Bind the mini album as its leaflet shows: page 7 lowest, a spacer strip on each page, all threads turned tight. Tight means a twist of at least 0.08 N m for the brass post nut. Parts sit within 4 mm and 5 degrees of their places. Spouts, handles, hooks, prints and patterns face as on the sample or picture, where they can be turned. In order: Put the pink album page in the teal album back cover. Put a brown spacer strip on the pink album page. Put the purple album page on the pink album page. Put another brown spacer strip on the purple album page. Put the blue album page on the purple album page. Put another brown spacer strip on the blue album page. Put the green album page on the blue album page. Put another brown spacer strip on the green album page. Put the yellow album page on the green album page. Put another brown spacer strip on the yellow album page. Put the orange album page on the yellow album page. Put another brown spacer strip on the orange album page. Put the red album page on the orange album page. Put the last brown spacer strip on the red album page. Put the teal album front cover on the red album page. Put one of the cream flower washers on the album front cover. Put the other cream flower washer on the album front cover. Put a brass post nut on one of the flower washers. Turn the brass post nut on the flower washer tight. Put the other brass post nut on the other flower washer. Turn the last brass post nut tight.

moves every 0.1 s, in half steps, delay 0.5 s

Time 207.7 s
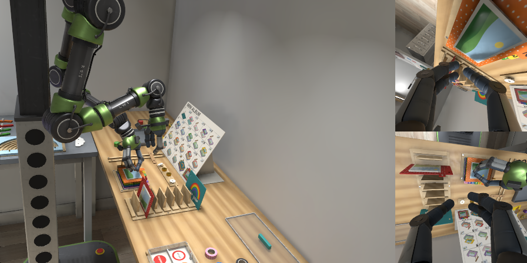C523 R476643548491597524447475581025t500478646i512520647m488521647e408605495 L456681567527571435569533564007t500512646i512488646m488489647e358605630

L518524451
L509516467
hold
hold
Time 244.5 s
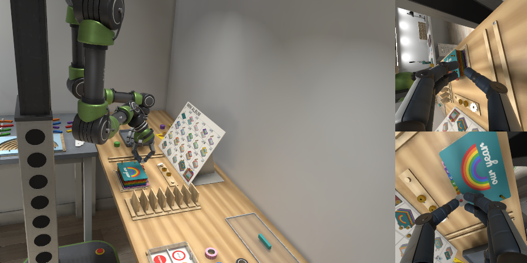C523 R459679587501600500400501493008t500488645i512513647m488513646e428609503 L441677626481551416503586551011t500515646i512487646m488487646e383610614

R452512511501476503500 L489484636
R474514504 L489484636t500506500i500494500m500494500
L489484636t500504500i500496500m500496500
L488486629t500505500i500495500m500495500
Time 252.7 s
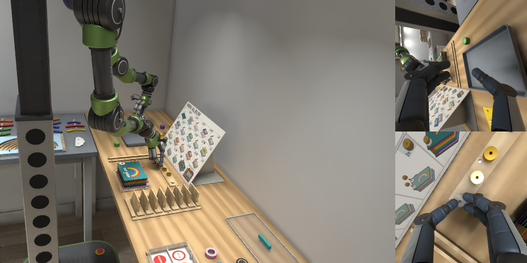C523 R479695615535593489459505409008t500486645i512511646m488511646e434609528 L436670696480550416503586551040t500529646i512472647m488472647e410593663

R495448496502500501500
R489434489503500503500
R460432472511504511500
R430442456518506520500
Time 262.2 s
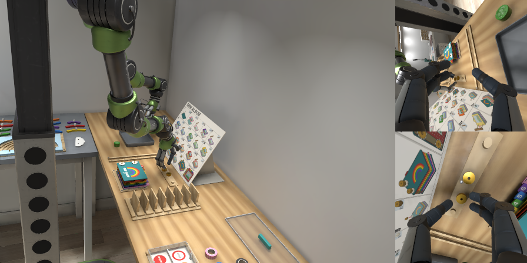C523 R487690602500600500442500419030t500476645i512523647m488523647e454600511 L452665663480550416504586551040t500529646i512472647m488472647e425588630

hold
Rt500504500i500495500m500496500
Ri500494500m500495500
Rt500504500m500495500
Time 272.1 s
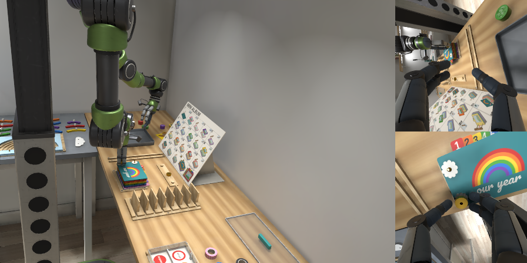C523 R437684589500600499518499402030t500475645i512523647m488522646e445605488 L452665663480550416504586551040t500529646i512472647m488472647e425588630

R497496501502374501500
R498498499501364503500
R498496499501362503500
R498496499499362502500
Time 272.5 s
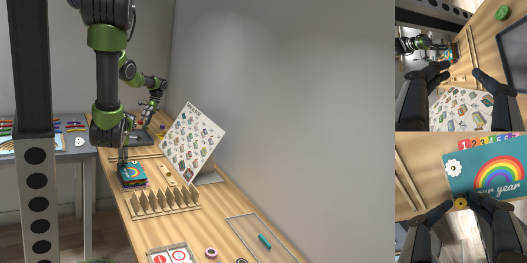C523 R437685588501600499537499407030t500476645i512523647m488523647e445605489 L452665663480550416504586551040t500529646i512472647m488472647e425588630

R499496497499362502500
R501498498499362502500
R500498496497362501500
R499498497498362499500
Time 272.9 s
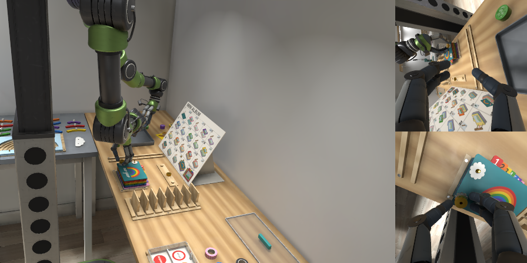C523 R437685588501600500589499455030t500476645i512523647m488523647e446604496 L452665663480550416504586551040t500529646i512472647m488472647e425588630

R500496496498362499500
R499496497498362499500
R500496496498362499500
R499496497498362499500
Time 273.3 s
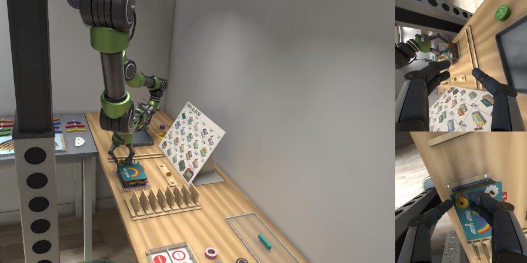C523 R437684588500600501594500534030t500476645i512523647m488523647e447601510 L452665663480550416504586551040t500529646i512472647m488472647e425588630

R499498497498362499500
R500498500498364499500
R501498498498364499500
R501498498498362499500
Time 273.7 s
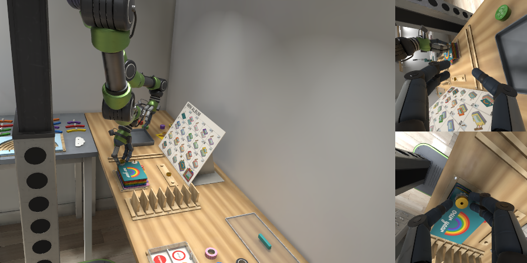C523 R437684588500600501540499592030t500476645i512523647m488523647e445596523 L452665663480550416504586551040t500529646i512472647m488472647e425589630

R499498497499362497500
R500498496499362497500
R499498497501362498500
R501498498501362498500
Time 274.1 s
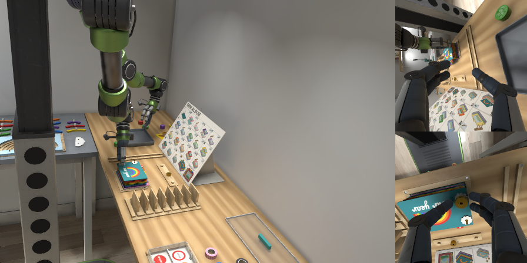C523 R437684588499600500462500592030t500476645i512523647m488523647e441594526 L452665663480550416504586551040t500529646i512472647m488472647e425589630

R501498498501362498500
R499498497501362498500
R499498497500362500500
R499498497500364500500
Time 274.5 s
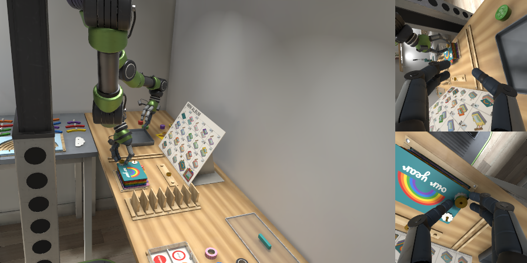C523 R437684589500600499407500536030t500476645i512523647m488523647e438598517 L452665663480550416504586551040t500529646i512472647m488472647e425588630

R499498497502366501500
R499500497502376501500
R499500497502386501500
R500498500503410499500
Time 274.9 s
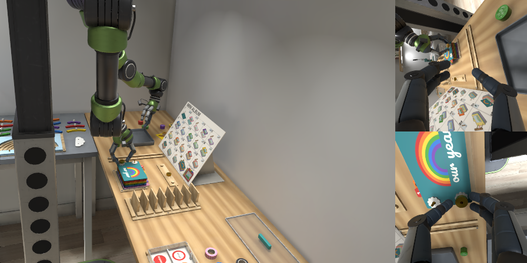C523 R437684589500600499410500457030t500476645i512523647m488523647e440603503 L452665663480550416504586551040t500529646i512472647m488472647e425588630

R500498500504444500500
hold
hold
Rt500504500i500495500m500494500
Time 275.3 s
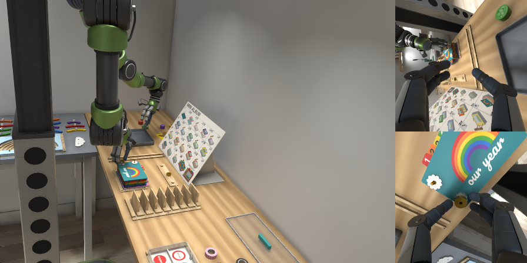C523 R437684588500600499465499406030t500476645i512523647m488523647e443605491 L452665663480550416504586551040t500529646i512472647m488472647e425588630

hold
Rt500504500i500495500m500494500
Rt500504500i500495500m500494500
Rt500504500i500495500m500494500
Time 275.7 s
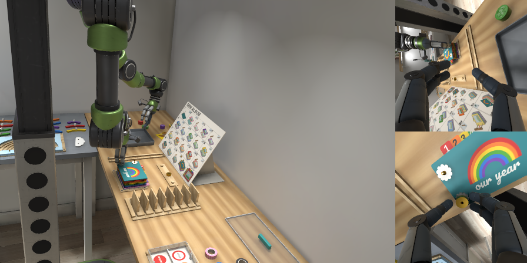C523 R437684589500600501497501400030t500476645i512523647m488523647e444605488 L452665663480550416504586551040t500529646i512472647m488472647e425588630

Rt500504500i500495500m500494500
Rt500501500i500498499m500498499
Rt500507497i500494497m500494497
Rt500512495i500490496m500490496
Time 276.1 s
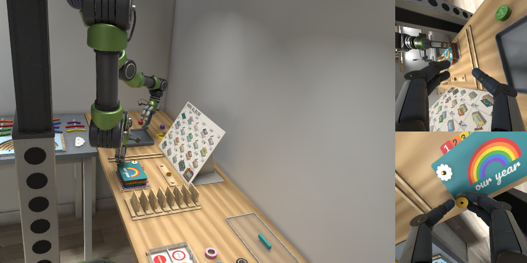C523 R437684589500600501497501400021t500480645i512518647m488518647e444605488 L452665663480550416504586551040t500529646i512472647m488472647e425588630

Rt500515494i500489496m500488495
R499498497500514500500i500489496
R499498497498546499500
R499498497500576500500i500489496
R501498498500604500500
R501498498503622499500
R501496498503634499500
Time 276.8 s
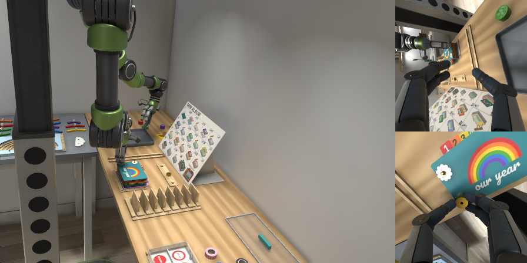C523 R437684589500600501497501400014t500483645i512515646m488514647e444605488 L452665663480550416504586551040t500529646i512472647m488472647e425588630

R501496498503638497500
R501496498501638498500
R501496498501638498500
R501496498501638498500
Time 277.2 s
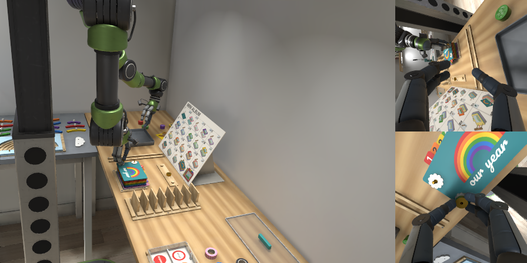C523 R437684589500600499454499411014t500483645i512514646m488514646e444605490 L452665663480550416504586551040t500529646i512472647m488472647e425588630

R501496498501638498500
R500496496498638499500
R500496496498638499500
R500498496500638500500
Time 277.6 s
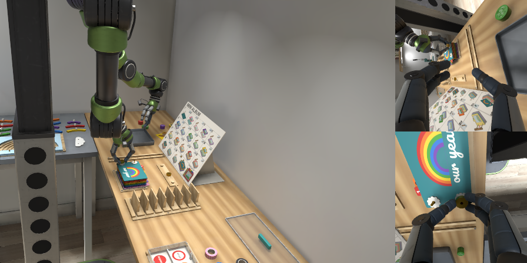C523 R437684589500600500404500471014t500483645i512515646m488514646e440603501 L452665663480550416504586551040t500529646i512472647m488472647e425588630

R500498496500638500500
R500498496500638500500
R499498497499638502500
R499498497499638502500
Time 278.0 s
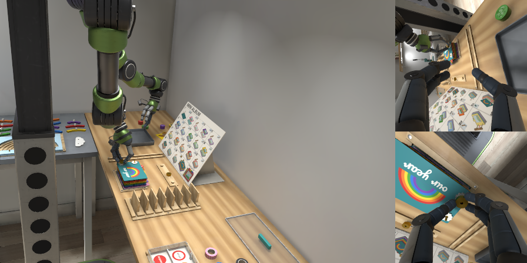C523 R438684588500600500413500549014t500483645i512515646m488514646e438598516 L452665663480550416504586551040t500529646i512472647m488472647e425588630

R499498497500638500500
R497498497500638500500
R497498497500638500500
R497498497500638500500
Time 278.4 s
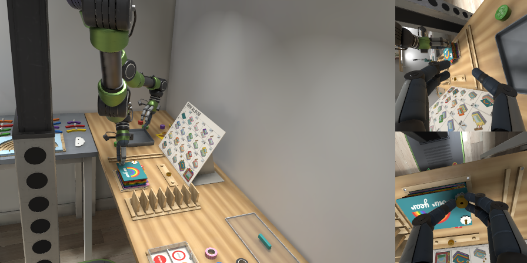C523 R437684588500600500476500597014t500483645i512515646m488514646e440594526 L452665663480550416504586551040t500529646i512472647m488472647e425588630

R499498497502640501500
R499498497502640501500
R499498497502638501500
R499498497502638501500
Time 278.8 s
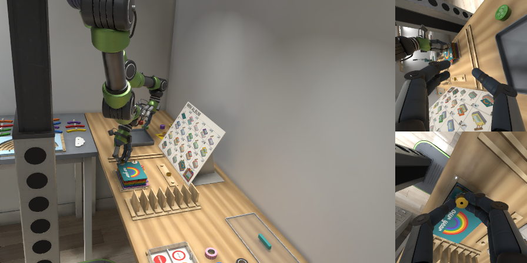C523 R437684588500600500554500584014t500483645i512515646m488514646e445595524 L452665663480550416504586551040t500529646i512472647m488472647e425589630

R499498497502638501500
R499498497502638501500
R499498497503638499500
R499498497503630499500
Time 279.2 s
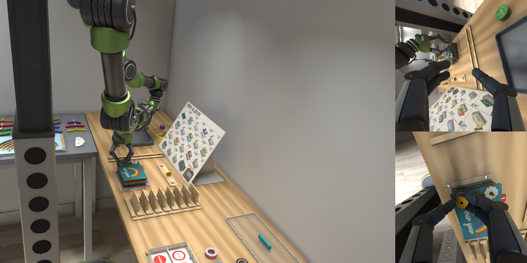C523 R437684589500600500598500518014t500483645i512515646m488514646e447600512 L452665663480550416504586551040t500529646i512472647m488472647e425589630

R501498498503618497500
R500498500503602497500t500510496i500492497m500491497
R500498500505568498500t500504499i500497499m500497499
Rt500499500i500501500m500501500
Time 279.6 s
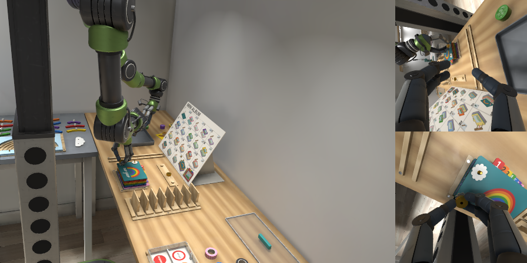C523 R437684589499600499581500441014t500483645i512514646m488514646e446604497 L452665663480550416504586551040t500529646i512472647m488472647e425588630

Rt500498500i500502500m500502500
Rt500497500i500503500m500503500
Rt500496500i500504500m500504500
R499500497t500494500i500506500m500507499
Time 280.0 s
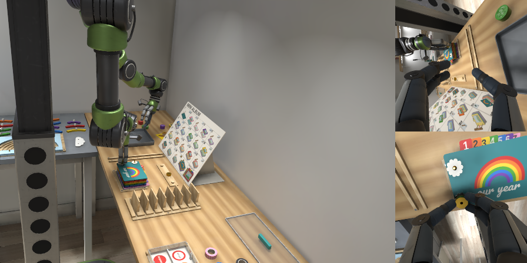C523 R437684589499600499526499404014t500483645i512515646m488514647e445605489 L452665663480550416504586551040t500529646i512472647m488472647e425588630

Rt500496500m500506500
Rm500504500
hold
hold
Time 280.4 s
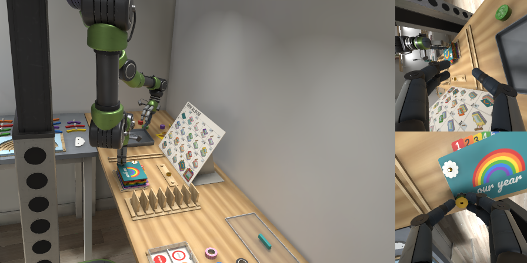C523 R437684589500600501518501402020t500480645i512518647m488517647e445605488 L452665663480550416504586551040t500529646i512472647m488472647e425588630

R500500496
hold
hold
R499498497
hold
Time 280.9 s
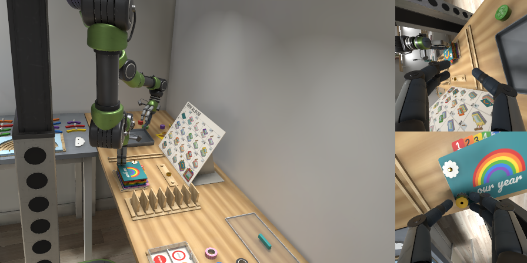C523 R437684589500600501518501402030t500476645i512523647m488523647e445605488 L452665663480550416504586551040t500529646i512472647m488472647e425588630

hold
R500500496498466499500
R500500496498434499500
R499498497500404500500
R496498498499384502500
R497496501501370503500
R497498501501364503500
R497496501501362503500
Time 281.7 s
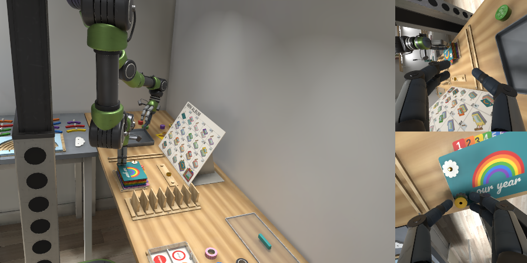C523 R437684588501600500527500404030t500476645i512523647m488523647e445605488 L452665663480550416504586551040t500529646i512472647m488472647e425588630

R498498499499362502500
R499496497499362502500
R500498496500362500500
R500496496498362499500
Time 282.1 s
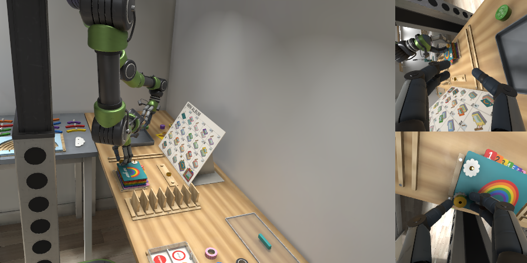C523 R437684588500600500581499441030t500476645i512523647m488523647e446605493 L452665663480550416504586551040t500529646i512472647m488472647e425588630

R500498496498362499500
R501496498498362499500
R499498497498362499500
R499498497498362499500
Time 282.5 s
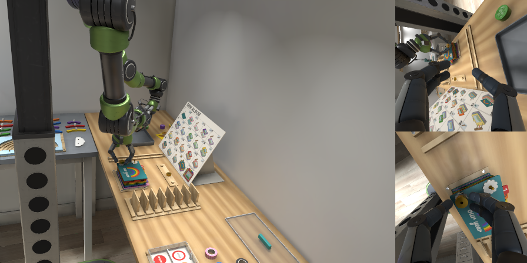C523 R437684588500600501598500518030t500476645i512523647m488523647e447602507 L452665663480550416504586551040t500529646i512472647m488472647e425588630

R499498497498362499500
R499498497498362499500
R499496497498364499500
R499498497498364499500
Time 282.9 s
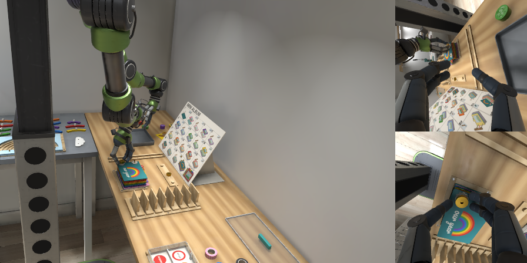C523 R437684588500600501555499584030t500476645i512523647m488523647e446597521 L452665663480550416504586551040t500529646i512472647m488472647e425588630

R501498498498362499500
R501498498501362498500
R501498498501362498500
R500498496501362498500
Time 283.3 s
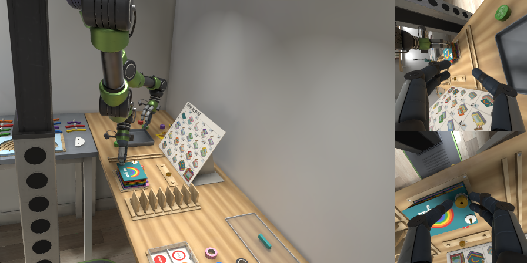C523 R437684588499600501477499597030t500476645i512523647m488523647e442594526 L452665663480550416504586551040t500529646i512472647m488472647e425589630

R499498497501362498500
R499498497501362498500
R499500497500362500500
R499500497500362500500
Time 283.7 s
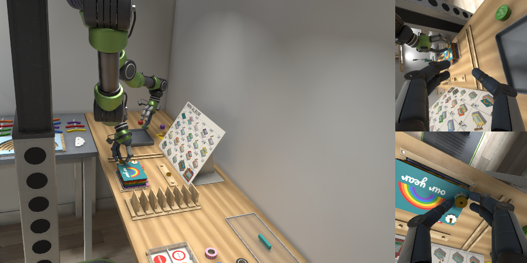C523 R438684589499600500414499551030t500476645i512523647m488523647e438597520 L452665663480550416504586551040t500529646i512472647m488472647e425588630

R501500498500364500500
R499498497502368501500
R499498497502378501500
R498498499502388501500
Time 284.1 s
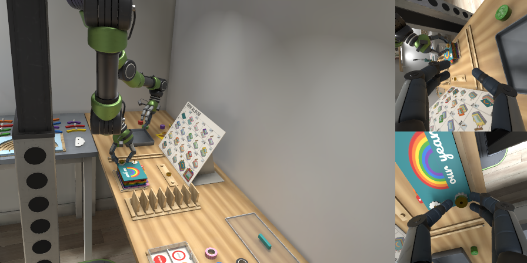C523 R437684589499600499404499472030t500476645i512523647m488523647e439602505 L452665663480550416504586551040t500529646i512472647m488472647e425588630

R499498502503416499500
R502498501503452499500
R500498500502480501500
Ri500499500m500499500
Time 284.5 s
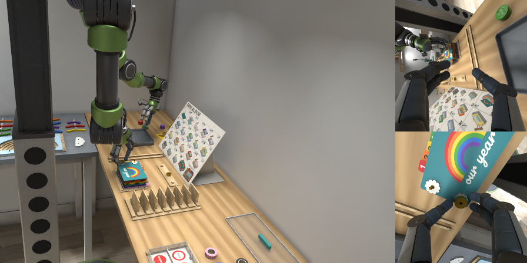C523 R437684588500600498453498412030t500476645i512523647m488523647e443605493 L452665663480550416504586551040t500529646i512472647m488472647e425588630

R499500497t500504500i500495500m500495500
hold
Ri500495500m500495500
Rt500504500i500495500m500495500
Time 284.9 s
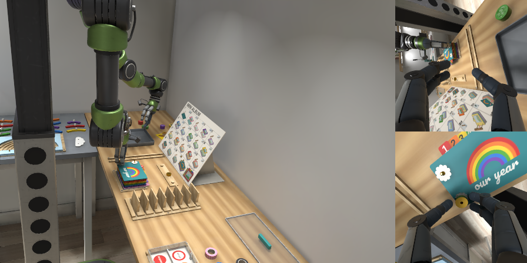C523 R437684589501600499496499400030t500476645i512523647m488523647e444605489 L452665663480550416504586551040t500529646i512472647m488472647e425588630

Rt500504500i500495500m500495500
Rt500504500i500495500m500495500
Rt500499500i500499500m500499500
Rt500505498i500495498m500495498
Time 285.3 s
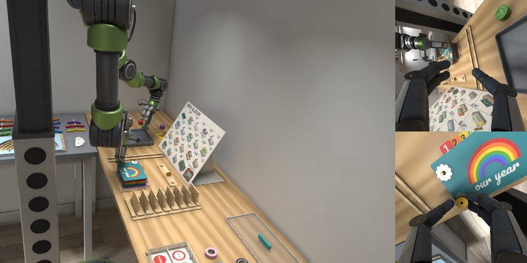C523 R437684589500600499497499400023t500479645i512519647m488519647e444605489 L452665663480550416504586551040t500529646i512472647m488472647e425588630

Rt500511495i500491496m500491496
Rt500515494i500488495m500489495
R499498497500520500500i500489496
R500498496500554500500
R502498496501584498500
R501498498501608498500
R501498498503624499500
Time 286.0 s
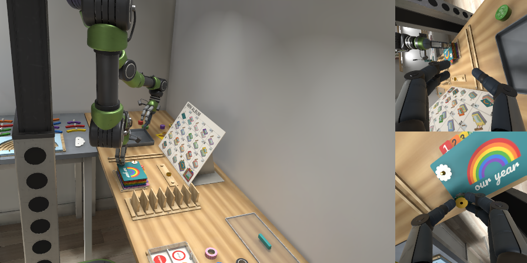C523 R437684589500600499497499400016t500482645i512515646m488515646e444605489 L452665663480550416504586551040t500529646i512472647m488472647e425588630

R501498498503634499500t500509497i500493497m500494498
R502496496503638499500
R501496498501638498500t500510497i500492497m500493498
R501496498501638498500t500512496i500490497m500491497
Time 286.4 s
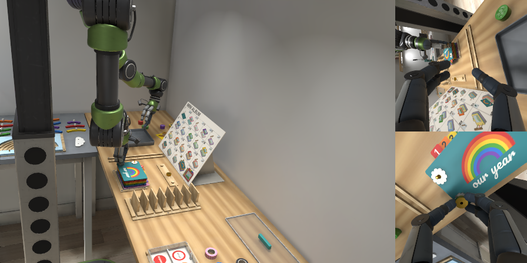C523 R437684589499600499474498404014t500483644i512514646m488514646e444605490 L452665663480550416504586551040t500529646i512472647m488472647e425588630

R499498497499638497500
R500498496499638497500t500513495i500489496m500490496
R500498496498638499500
R500496496500638500500
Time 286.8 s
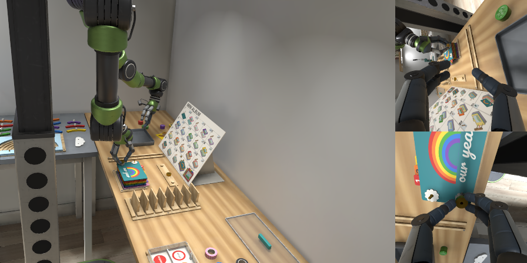C523 R437684589499600499415499447014t500483644i512514646m488514646e441604499 L452665663480550416504586551040t500529646i512472647m488472647e425588630

R500496496500638500500
R500498496500638500500
R499498497500638500500
R499498497500638500500
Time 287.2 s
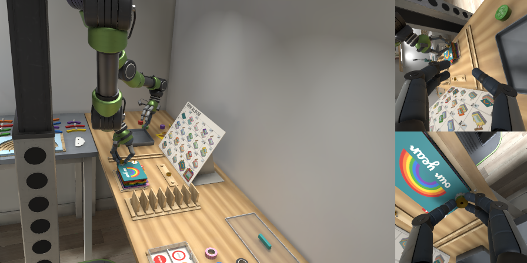C523 R438684588499600500403499525014t500483644i512515646m488514646e438599513 L452665663480550416504586551040t500529646i512472647m488472647e425588630

R499498497500638500500
R499498497500638500500
R499498497499638502500
R497498497499640502500
